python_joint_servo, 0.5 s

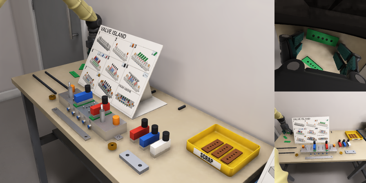R joints 122 0 -17 79 20 -47 22, 871 -372 13, -1 1 -100, -72 -69 0, 94. Torso joints 605. Camera -528 -908 570, 87 19 -45, 21 -98 0
arm.servo_j([2.134, 0.006, -0.299, 1.377, 0.349, -0.818, 0.391])
arm.gripper.move(0.094)
torso.move(0.605)

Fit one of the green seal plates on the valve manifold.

arm.servo_j([2.134, 0.007, -0.299, 1.375, 0.349, -0.821, 0.391])
arm.gripper.move(0.071)
